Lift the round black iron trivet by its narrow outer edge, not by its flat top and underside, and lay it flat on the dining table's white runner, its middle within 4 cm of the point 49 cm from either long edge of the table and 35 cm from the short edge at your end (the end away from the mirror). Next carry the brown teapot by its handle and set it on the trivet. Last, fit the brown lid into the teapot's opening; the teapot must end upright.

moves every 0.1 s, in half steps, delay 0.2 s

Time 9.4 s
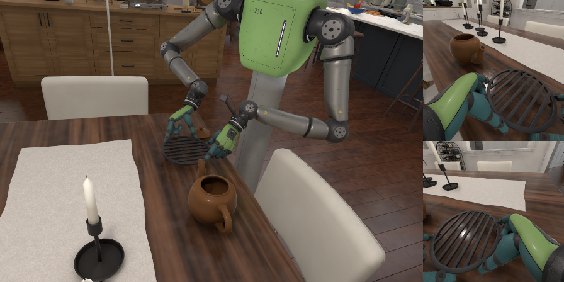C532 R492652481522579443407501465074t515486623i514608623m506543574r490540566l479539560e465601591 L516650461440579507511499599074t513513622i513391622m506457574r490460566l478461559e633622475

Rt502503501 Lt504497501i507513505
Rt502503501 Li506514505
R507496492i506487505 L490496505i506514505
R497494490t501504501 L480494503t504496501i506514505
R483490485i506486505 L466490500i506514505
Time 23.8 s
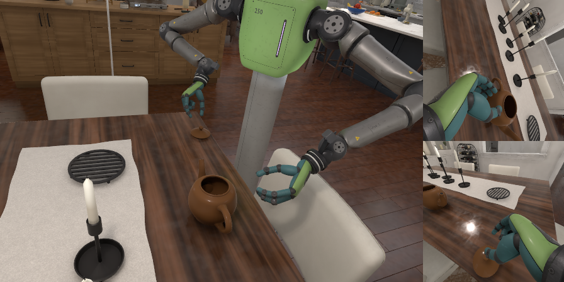C532 R506638509530581450415500448022t515521624i515572625m506543574r490541566l479539560e461585613 L553627388403520513502450587032t515477624i521430625m504429625r487429622l472427609e665573441

R504500502 L472560442507496511500
L465548463506498506500
L460538477
L463528489
L470520496500498500500
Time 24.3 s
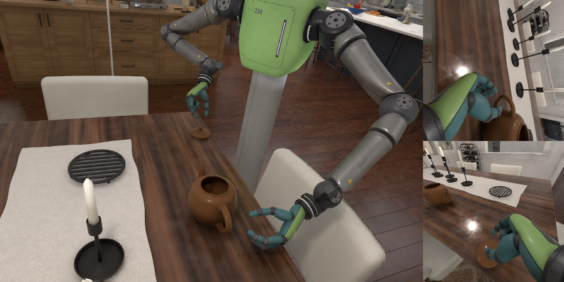C532 R508638511531581450415500447022t515521624i515572625m506543574r490541566l479539560e462586613 L546643372401507513507444583032t515477624i521430625m504429625r487429622l472427609e645581434

L484510499
hold
hold
L484502501
L468504500
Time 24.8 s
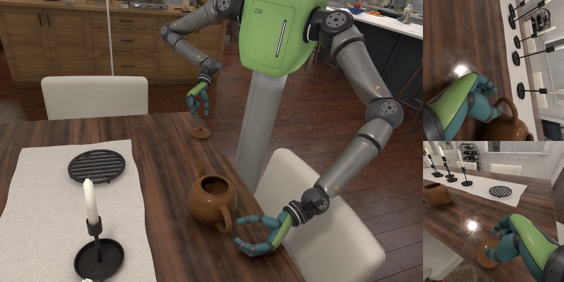C532 R508638511531581450415500447022t515521624i515572625m506543574r490541566l479539560e462586613 L541646371401507512506444583032t515477624i521430625m504429625r487429622l473428609e641583434

L460504499
L462504499l499499500
L466504500
L472506500
L484506501l498498499
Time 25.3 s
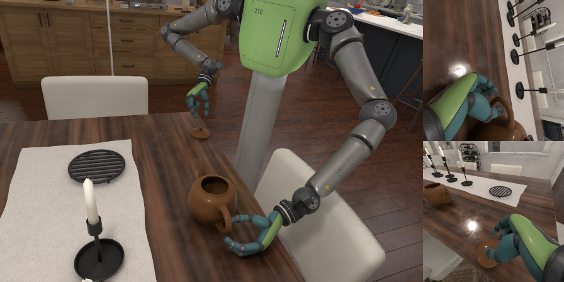C532 R508638511531581450415500447022t515521624i515572625m506543574r490541566l479539560e462586613 L533646370401508512505445583032t515477624i521430625m504429625r487429622l474428609e634585433

hold
Ll497498500
Ll496497500
Lt500498500i500502500m500503500r500503500l497502500
Lt500496500i500504500m500505500r500506500l498505500
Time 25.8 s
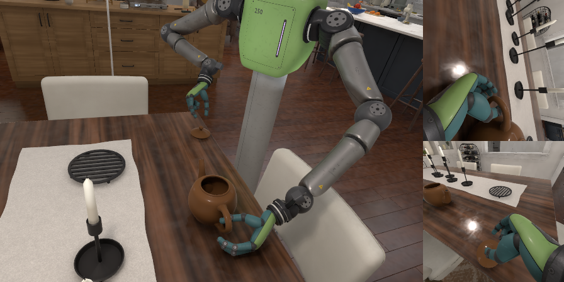C532 R508638511531581450415500447022t515521624i515572625m506543574r490541566l479539560e462586613 L530646370401508511505445583032t515477624i521430625m504429625r487430622l474428609e632585432

Lt500496500i500504500m500505500l499506500
Lt500496500i500504500m500505500r500506500l498505501
Lt500497500i500504500m500505500r500506500l498504500
Lt500497500i500504500m500505500r500506500l498505500
Lt500496500i500504500m500505500r500506500l498505500
Lt500496500i500504500m500505500r500506500l498504500
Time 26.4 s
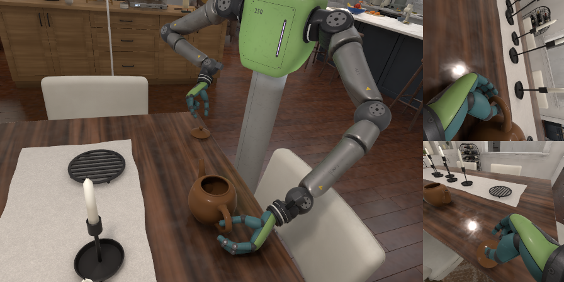C532 R508638511531581450415500447022t515521624i515572625m506543574r490541566l479539560e462586613 L530647370401508512505445583019t515471624i521436625m504438625r487439622l474436609e632585433

Lt500496500i500504500m500505500r500506500l499505500
Lt500496500i500505500m500505500r500505500l499505500
L500500500t500496500i500505500m500505500r500502499l499505500
Lt500496500i500505500m500505500
Lt500496500i500505500
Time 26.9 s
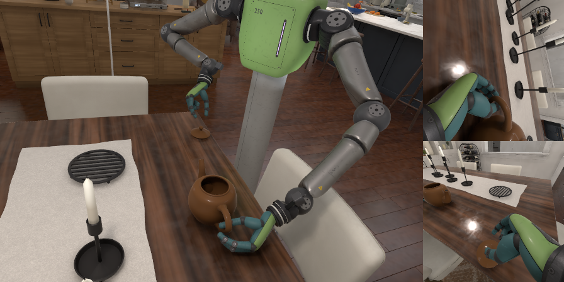C532 R508638511531581450415500447022t515521624i515572625m506543574r490541566l479539560e462586613 L530647370401507512506445583006t515465624i521443625m504446626r487447623l473444609e632586433

Lt500496499i500502499m500502499l500503500
Lt502483493i499508496m500504497r501503499l500503500
Lt504471486i499513493m501508495r501505498l500503500
Lt505467482i499516492m501510495r501507497
Lt505470483i498515492m501509495
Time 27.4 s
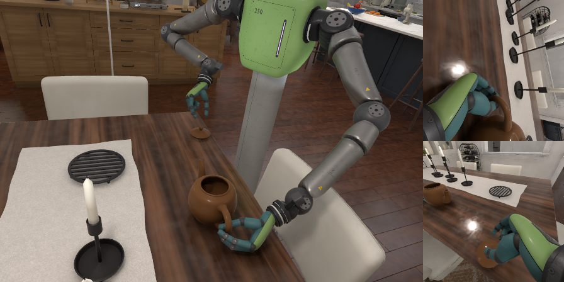C532 R508638511531581450415500447022t515521624i515572625m506543574r490541566l479539560e462586613 L530647370401507512506445583000t515459623i521450624m504449625r487446622l473449609e632586433

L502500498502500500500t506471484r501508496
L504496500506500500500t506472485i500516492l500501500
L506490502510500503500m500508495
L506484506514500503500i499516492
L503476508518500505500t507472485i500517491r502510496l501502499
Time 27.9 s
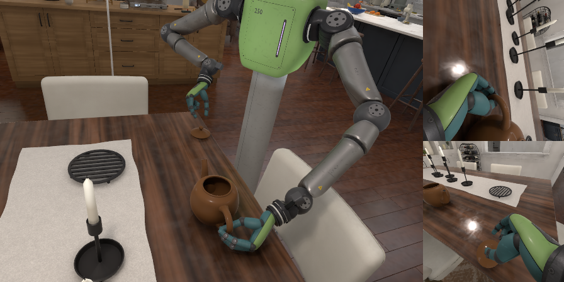C532 R508638511531581450415500447022t515521624i515572625m506543574r490541566l479539560e462586613 L530647370401507511505443582000t514456622i520450624m505451624r486445622l473451609e633584432

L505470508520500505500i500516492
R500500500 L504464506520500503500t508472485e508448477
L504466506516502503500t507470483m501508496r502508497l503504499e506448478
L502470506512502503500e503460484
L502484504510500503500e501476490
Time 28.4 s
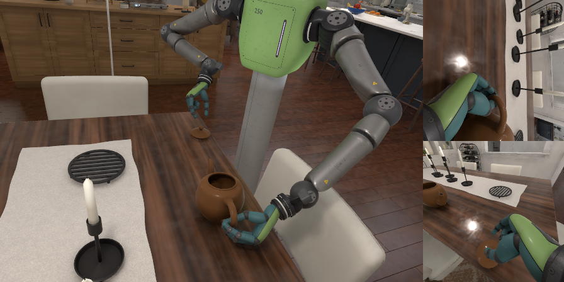C532 R508638510531581450415500447022t515521624i515572625m506543574r490541566l479539560e462586613 L531640372401502511507433574000t513457622i521451623m504452624r486445623l469446610e636575428

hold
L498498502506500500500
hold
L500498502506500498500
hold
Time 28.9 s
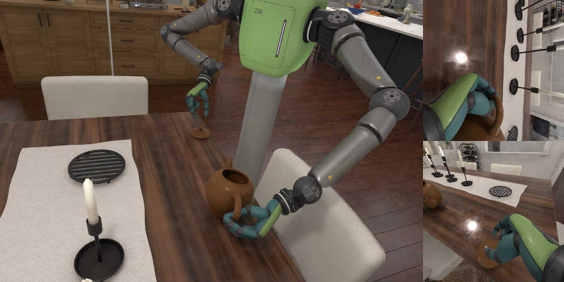C532 R508638510531581450415500447022t515521624i515572625m506543574r490541566l479539560e462586613 L532637372401500512508430571000t513457622i521451623m505451624r487445623l469443612e636573427

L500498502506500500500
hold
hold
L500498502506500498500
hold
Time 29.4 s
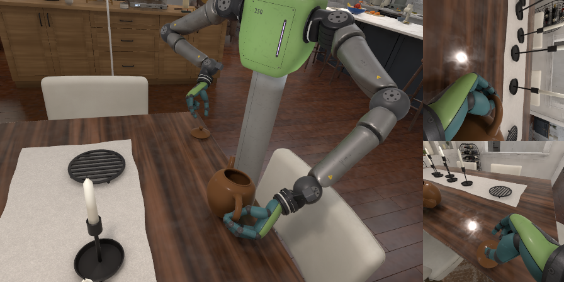C532 R508638510531581450415500447022t515521624i515572625m506543574r490541566l479539560e462586613 L532637372401500512508430571000t513457622i521451623m505451624r487445623l469442612e636572427

L492496505506500500500
L481494511510498501500
L467492516512496499500l504510497e482494495
L455490519514496499500e475492492
L442490524518494499500r501507497e468498494
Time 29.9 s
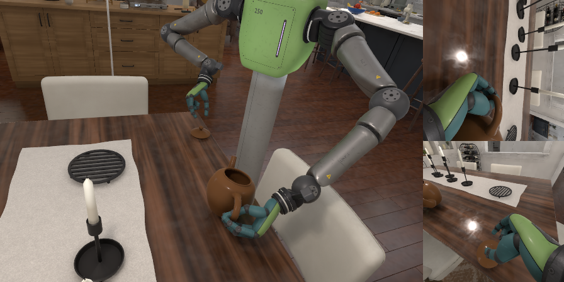C532 R508638510531581450415500447022t515521624i515572625m506543574r490541566l479539560e462586613 L529637373401500511507428569000t513456622i521451623m505451624r487445623l469442612e635572427

L430488529518492499500e468516500
L419490536516492499500t506469483e469546514
L415492540516492499500e466574530
L402492551516492499500e456600549
L400494557512492499500
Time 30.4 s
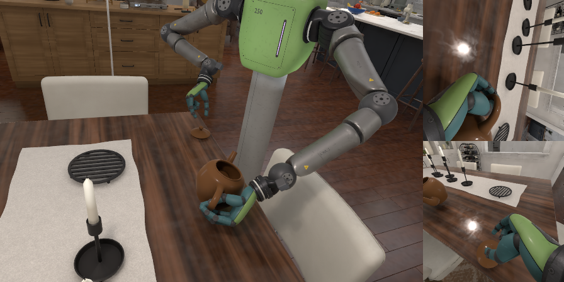C532 R508638510531581450415500447022t515521624i515572625m506543574r490541566l479539560e462586613 L513634378400499503503422563000t513456622i521451624m505452624r488448621l468443612e627582430

L415494540506488498500i499515492e433588563
L415498542506488500500e421584572
L412500546506490500500m500509495e412570574
L410498546504490498500e404552573
L413498544504488498500e405532565
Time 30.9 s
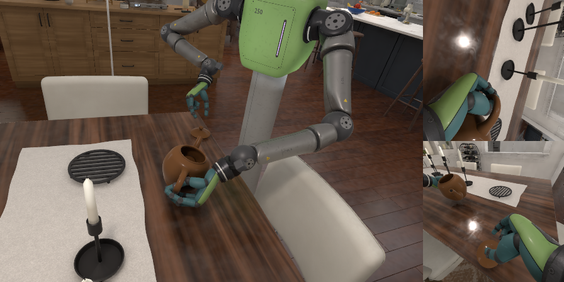C532 R508638510531581450415500447022t515521624i515572625m506543574r490541566l479539560e462586613 L487634391400498495499419558000t513457622i520451623m505451624r488450621l468443612e607606448

L412500546506488500500e408514557
L413498544506490500500m497509495e408502551
L417498542504492498500e412492546
L425496541504492498500e424482531
L433496535504492498500i500516492e437474515
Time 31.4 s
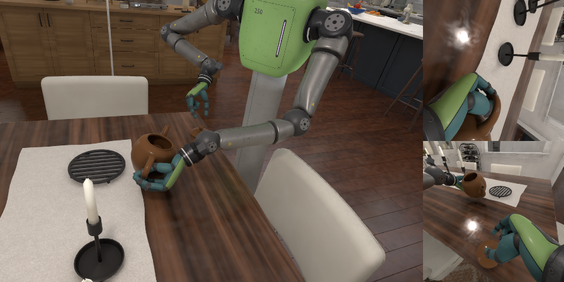C532 R508638510531581450415500447022t515521624i515572625m506543574r490541566l479539560e462586613 L464635403401498486494419558000t513457622i520451623m504452625r488450621l468443611e582610464

L442498530504492498500t508469482m502508495e445470508
L452498523506494500500e451472512
L460498519506496500500i500516492
L467498516506496498500t508469483
L477498512
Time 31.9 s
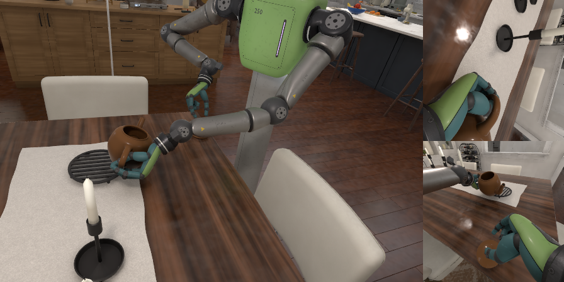C532 R508638510531581450415500447022t515521624i515572625m506543574r490541566l479539560e462586613 L448635411402498480490419557000t512456622i520451624m502453624r488450621l467443611e567604470

L489498507
Li499517492
hold
hold
R491496487494504498500t500496500i500504500 Lt507468483m503508496
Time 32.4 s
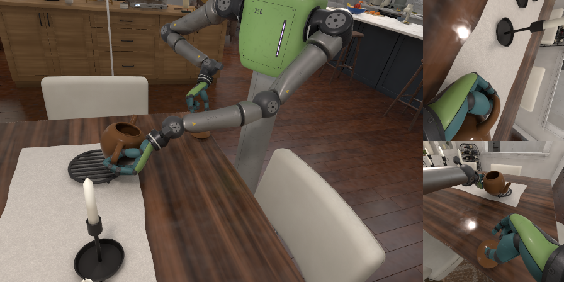C532 R508638510531581450415500447022t515521624i515572625m506543574r490541566l479539560e462586613 L444635413402499479489419557000t512456622i521452624m502453624r488450621l467443611e563602471

R480490470488508495500t500490500i500510500
R469486456482512495500t500485500i500515500 Lt507468482m501509495
R462486445478516492500t500483500i500517500
R455486437475520490500t500482500i500517500e504522478
R449488430471522490500t500483499i500516498e508528473
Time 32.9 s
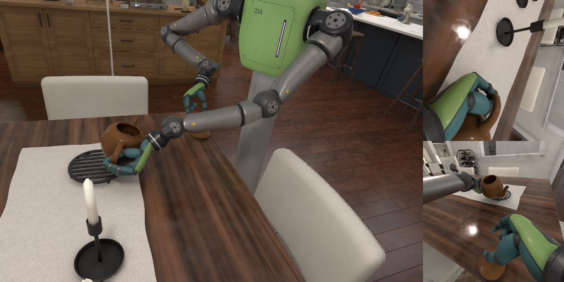C532 R503636503530574440412498453040t515509624i515586626m506543574r490541566l479539560e462589611 L444635413402499479489419557000t514457623i522452624m508451625r488450621l468443611e563602471

R449496428471522490500t500488499i500511498e514538471 Lt505467481
R453506428471522490500e522546468
R453514428471522490500
R453522432473520490500e543558467
R452524440477518490500t500499500e556562476
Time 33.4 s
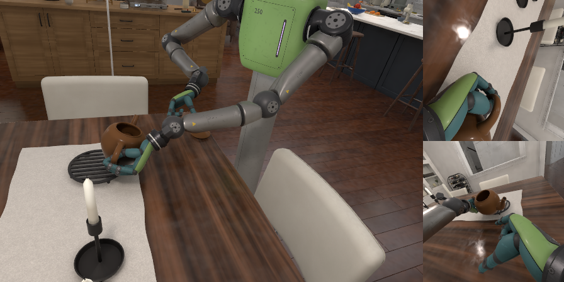C532 R489635482522552417404497473071t515488623i515606624m506543574r490541566l479539560e467599602 L444635413402499479489419557000t514457623i522452624m508451625r488450621l468443611e563602471

R451522450480516493500e561558482
R450516464486510495500e549542488
R453508479494506498500e531524494
R461502491e514512497
R470502496e506504500
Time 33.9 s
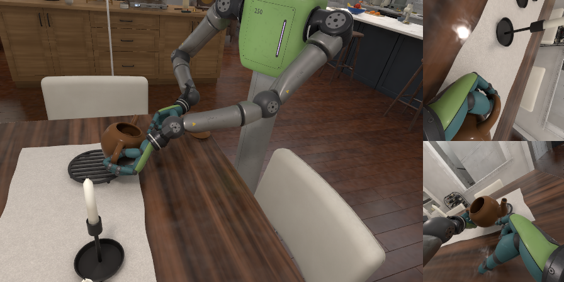C532 R475639468514535407401500486072t515487623i515606624m506543574r490541566l479539560e479612597 L444635413402499479489419557000t514456623i522452624m508451625r488450621l468443611e563602471

R486500499
R496498500
Lt504467481
hold
R500500500
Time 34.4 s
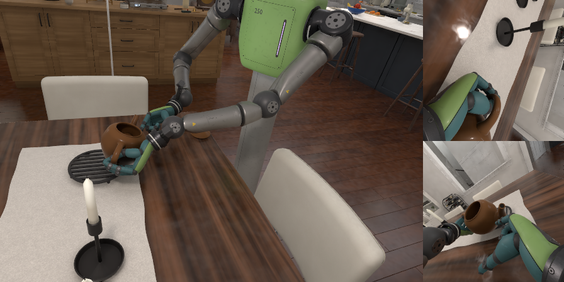C532 R470639467513535407401501487072t515487623i515606624m506543574r490541566l479539560e480612598 L444635413402499479489419557000t514456623i522452624m508451626r488450621l468443611e563602471

R494500496
R489502491e508508495
R478500492498496500500e512508499 Ll504509497
R472496498500494500500e504502504
R466488502500492500500e493492508
R464484503500488502500e485486511
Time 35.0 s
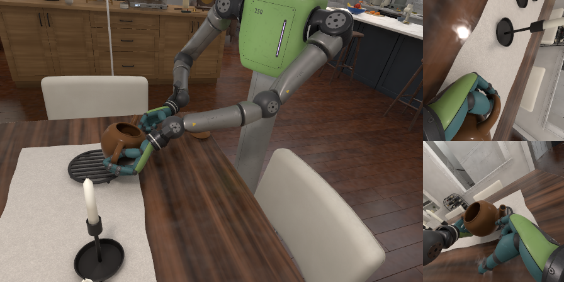C532 R466639465515534407401501484072t515487623i515605624m506543574r490541566l479539560e481613597 L444635413402499479489419557000t514456622i522452624m508451626r488450621l468443611e563602471

R464484505500486502500e477480510 Lt506468482l505509497
R464482503500486500500e467474508
R462482501500486500500e460466503
R464484499500488500500e458464501
R464484497500488500500
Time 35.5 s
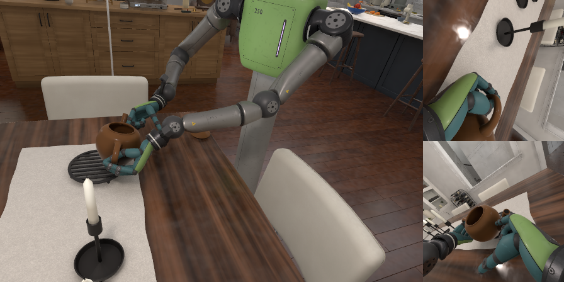C532 R457635466526534410404500472072t515487623i515605624m506543574r490541566l479539560e474607599 L444635413402499479488419557000t514456622i522452624m508451626r488450621l469442611e563602472

R464484495500486500500 L500498500504502502500
R462484495500486500500
R468486496500488500500 Ll504510497
R472486494500488500500i501501500
R476488494500490500500
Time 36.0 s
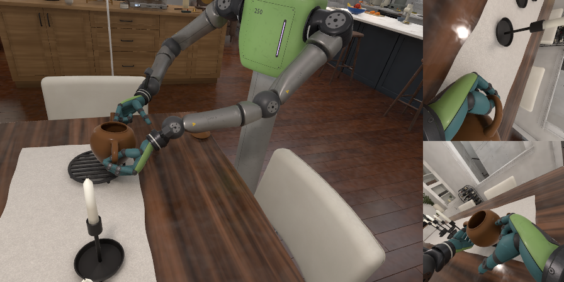C532 R447631465537534414408500461072t515487623i515605624m506543574r490541566l479539560e464598598 L444635413402498479489419557000t514456622i522452624m508451626r488450621l469441612e563602472

R478492494500492500500
R484494495500494500500
R492496497i499500500
hold
hold
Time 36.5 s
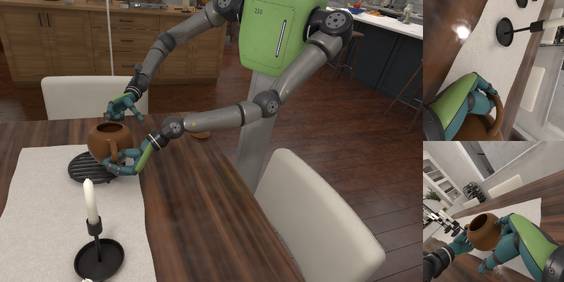C532 R443629464543534416411500455072t515488623i516606624m506543574r490541566l479539560e459593595 L444635413402499479489419557000t514456622i522452624m508451626r488450621l470441612e563602471

R498500500502500502500 L498502500506502504500
R494500498504498502500 L498508500508502507500
R492502495506496504500 L496512500509502509500
R492502495508496505500 L494514500509504509500
R492502495508496505500 L494516500509504511500
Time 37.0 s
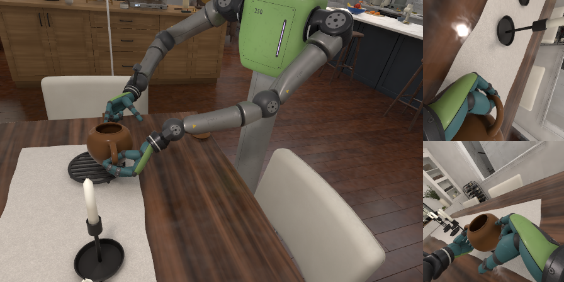C532 R441629463543537418411500454072t515488623i515606624m506543574r490541566l479539560e457590594 L443637413402496480492417556000t514456622i522452624m508451626r488451621l470441612e563601472

R488502495508496507500 L494516500509504511500
R486506495508494505500 L494518500509502509500
R486510495506494500500 L494518500510502507500
R488510497504496498500 L494518502l503510497
R490510497502498498500 L496514502506500500500
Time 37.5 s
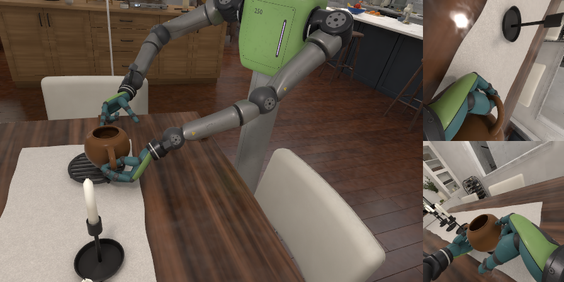C532 R438631462545544422414500450072t515488623i515606624m506543574r490541566l479539560e452583590 L442641412402489482500415552000t514456622i522452624m508451626r488451620l470441611e559598472

R494508498502498496500 L496512504506500498500
R496506498 L498512502504500496500i497517491m497512493r500501500
R496502500502500498500 L498508502
hold
Lr500501500
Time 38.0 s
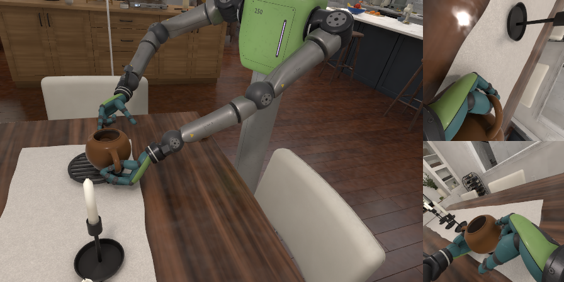C532 R437633462547544424414503449072t515488623i515606624m506543574r490541566l479539560e451582588 L442644413402491482499414550000t514455622i522451625m508450626r488453620l473448610e556595472

hold
R502500502t500503501i500497501 L498502502498500498500t506470483
R508498507t500508502i500492502 L498502500t504481490i498509495m497505496r499494501l498498500
R513496511t500512501i500489501 L500502500502500498500t501504500i500492500m497493499r499489501l498487501
R519492517t500512500i500487500 L504502498502500496500t501521503i500483501m498484500r499478502l498482501
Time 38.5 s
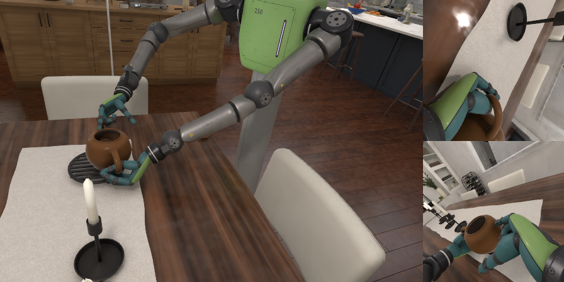C532 R437632462547544424414503449066t515491624i515602625m506543574r490541566l479539560e451581589 L441644413402491482498414551000t514454622i521450625m507450626r488453620l473448609e555594473

R520486526t500510500i500489500 L508504501502500496500t501524503m499486500r500483501l501485499
R519482536t500511500i500488500 L508502505502500496500t500517502i500487500m499487500r500488500
R517478543t500513500i500487500 L510502505502500496500t500507500l501496499
R522476552t500511500i500488500 L510500503502500496500e523518490
R532476556502498502500t500510500i500495500 L510500505e525516488
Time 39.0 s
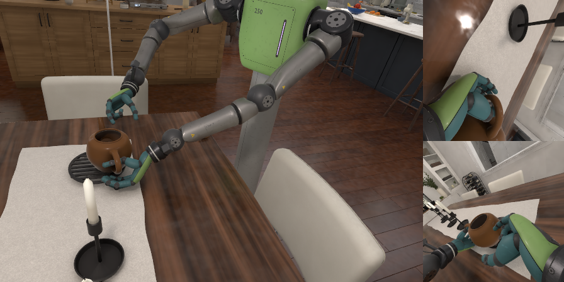C532 R442628471547544424414503449037t515510625i515581625m506543574r490541566l479539560e451578598 L443644413402495481495413550031t515476624i521431625m504431625r487430621l473429609e559598472

R548484554508498505500t500503500 L512500505502500498500l500499500
R565492547512498507500t501507499i501490499m500500499r500500499l500500499 L512500507502502498500
R575500544513500509500t500500499i500498500m500501500r500499500l500499500 L514502507502502498500
R577502540513500509500t500503500i500497500m500501500 L514502507
R577506538513498509500t499500500i499502500m500500501 L516500507
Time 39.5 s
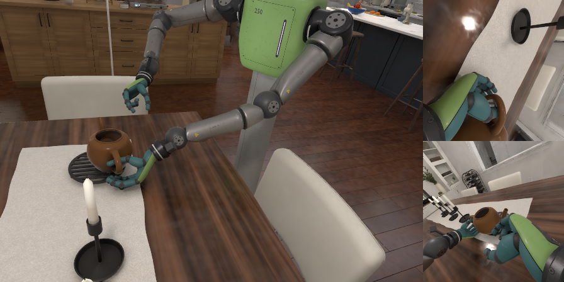C532 R457625485545553428414502449021t515521624i516570625m506544574r490540566l479539559e453571611 L446645415402497482494412548033t515477624i521429625m504430625r487430621l473427609e565603470

R578508536513498509500 L517500509e526520498
R577510538513498511500 L517498509e528520498
R577512538513498509500 L521500512e528522502
R576514536513498509500r500501500 L525496514e536526505
R572518533513498509500 L531496514e542526501
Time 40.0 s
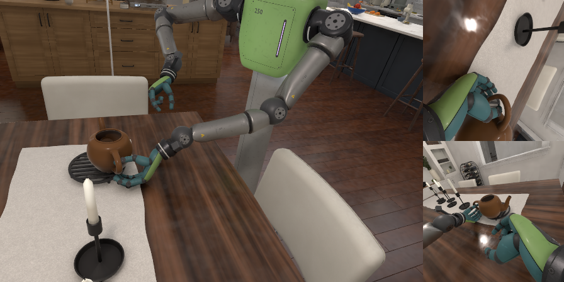C532 R478627495540565436414501448022t515521624i515572625m506544575r490540566l479539560e454569615 L451644417402497482494412548033t515477624i521429625m504429625r487430621l473427609e572608470

R568520531514498507500 L536494523502502500500
R562520529512500507500 L540492533506506500500e556532508
R556520526510500507500 L535490541510510503500e549532520
R552520524510498507500 L529490546512512503500e540530527
R545518521508498507500 L516492549512510503500
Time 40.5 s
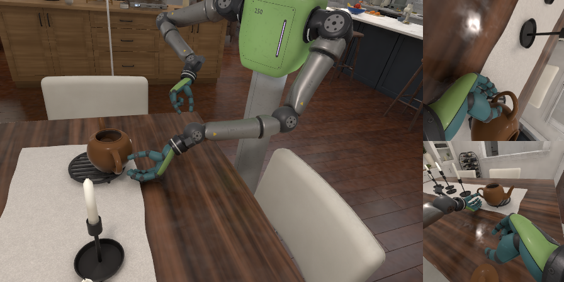C532 R495633504535575444415501448022t515521624i515572625m506544575r490540566l479539560e457576614 L461643425401498486496410544033t515477624i521429625m504429625r487430621l473427609e585616473

R539516519506500504500 L506496551510510503500
R535516517506500502500 L498498548508508503500
R531514514506500504500 L497500542508506503500
R525512512506500504500 L494500534506506502500
R519508509 L494500526504504500500
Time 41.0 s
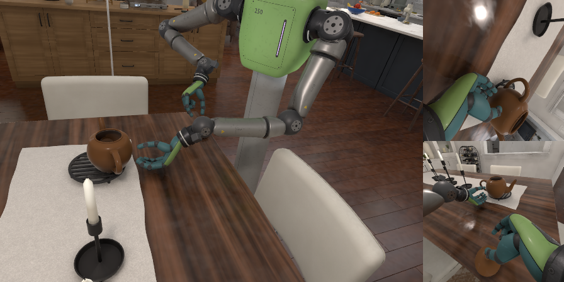C532 R506637509532580448415500447022t515521624i515572625m506544575r490540566l479539560e460584613 L463642438400497493501407536033t515477624i521429625m504429625r487430621l473427609e590620478

R510504505 L497500514
hold
hold
hold
L490500501
L482500503
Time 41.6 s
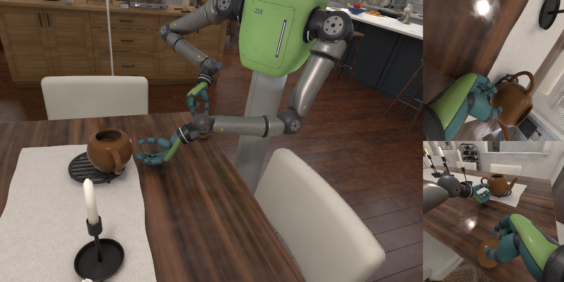C532 R508638511531581450415500447022t515521624i515572625m506544575r490540566l479539560e461586613 L462641441400497495501406534033t515477624i521429625m504429625r487429621l473427609e590621479

L478500502e483490489
L480500501e485486481
L478500496e483486483
L478502498e481486485
L476500498e481486487
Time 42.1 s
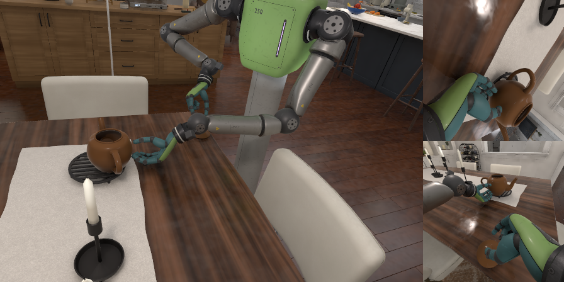C532 R508638511531581450415500447022t515521624i515572625m506544575r490540566l479539560e461586613 L457642442400497495501406534032t515477624i521430625m504429625r487429621l473427609e586618476

L478500498e479486486
L480498497i499500501e483486487
L484498497e485488487
L490500499
hold
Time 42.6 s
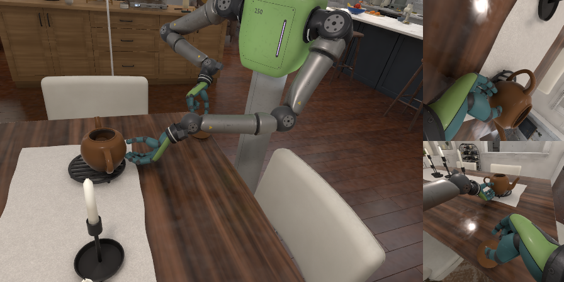C532 R508638511531581450415500447022t515521624i515572625m506544575r490540566l479539560e461586613 L452642441400497495501406534033t515477624i521429626m504429625r487429621l473427609e581614473

hold
hold
R502508498 L510498501
R502516498 L524496500e526514506
R504520498 L538494499i501500499e537522513
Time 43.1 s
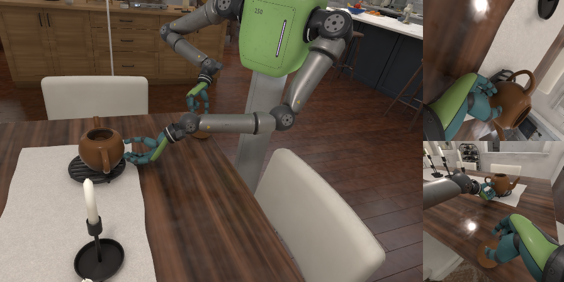C532 R508639510531581450415500447022t515521624i515572625m506544575r490540566l479539560e462586613 L452641441400497495501406534033t515477624i520429626m504429625r487430621l473427609e581615473

R504522496 L548492496500502500500e545526517
R506522496 L557486482500504500500e552522506
R504524498 L558478468500504502500e555510482
R504526498 L554470454500506502500e553496456
R504524498 L546468445500508500500e546484441
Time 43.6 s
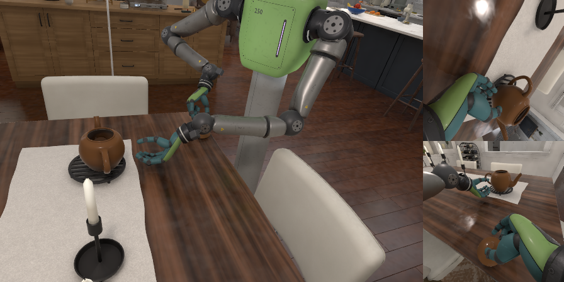C532 R510645510531581450415500447022t515521624i515572625m506544575r490540566l479539560e463589612 L465638437400497497502406534033t515477624i521429625m504429625r487430621l473427609e594620474

R502522498 L540468445500508500500e540478443
R502522498 L536470450500506500500e536478448
R500518498 L531474456500506500500
R500516500 L527478462500506500500
R500512500 L522482468
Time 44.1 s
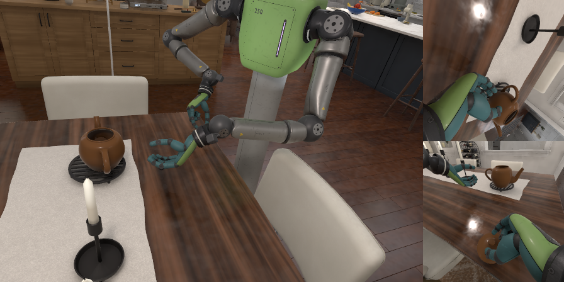C532 R510651509531581450415500447022t515521624i515572625m506544575r490540566l479539560e465592611 L476630424400497503504406534033t515477624i521429625m504429625r487429621l473427609e605615459

R500508500e498502494 L518486475500504500500
R500506500 L509492485
L502498494
hold
hold
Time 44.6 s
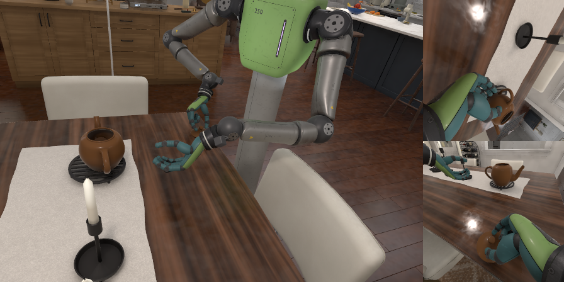C532 R510653509531581450415500447022t515521624i515572625m506544575r490540566l479539560e465593610 L480626418400497506505406534033t515477624i521429625m504429625r487429621l473427609e608612455

Rt500502500i500498500
Rt500504500i500496500
Ri500496500
Rt500503500i500496500
Rt500503500i500496500
Rt500503500i500496500
Rt500503500i500496500
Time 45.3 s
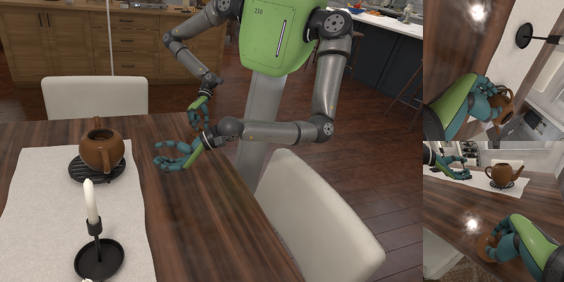C532 R510653509531581450415500447015t515525624i515567625m506544575r490540566l479539560e465593610 L480627418400497506505406534033t515477624i521429625m504429625r487429621l473427609e608612455

Rt500503500i500495500
Rt500503500i500495500
Rt500503500i500495500
Rt500499500i500499500
Rt500505499i501495498m500500499r500500499l500501499
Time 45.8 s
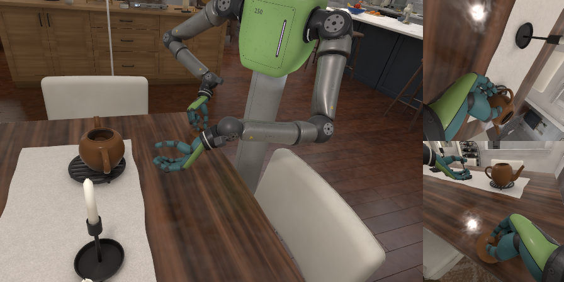C532 R510653509531581450415500447008t515529624i515561626m506544575r490540566l479539560e465593610 L480627418400497506505406534033t515477624i521429625m504429625r487429621l473427609e608612455

Rt501510497i502490496m500500497r500500497l501500497
Rt501514496i502487495l501500497
Rt501514496i502488496m500500497r500500497l501501497
Rm500500497r500500497l501501497
Ri502488496m500500497
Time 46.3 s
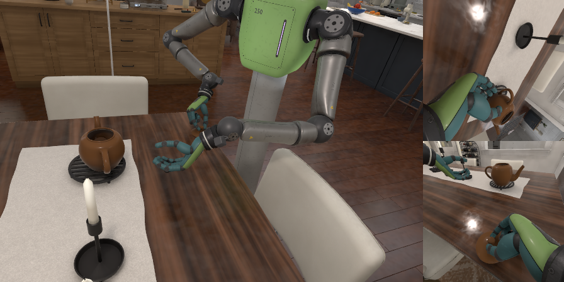C532 R510653509531581450415500447006t515530624i516559625m506544572r490540563l479539557e465593610 L480627418400497506505406534033t515477624i521429625m504429625r487429621l473427609e608612455

Rm500500497r500500497l500500498
hold
R500496500m500500497r499500497l500500498
R500482500
R498466500t502513496m500500497r500501498l500501498
R492448495502502500500
